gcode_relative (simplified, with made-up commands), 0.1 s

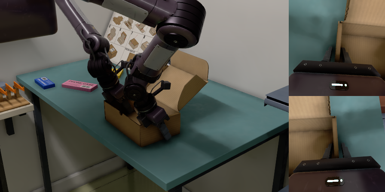R 433 -122 21, 46 -5 -89, 1 -100 6, 30. L 435 110 24, 48 0 -88, 0 -100 0, 30. Base. Camera -220 -1006 635, 50 77 -40, 83 -56 -2

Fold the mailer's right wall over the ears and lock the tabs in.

T1 G91 G1 X1.2 Y0.3 Z11.5 A0.9 B0.1 C0.0 S29.7
T2 G91 G1 X0.5 Y0.3 Z19.7 A0.1 B0.1 C0.0 S30.4
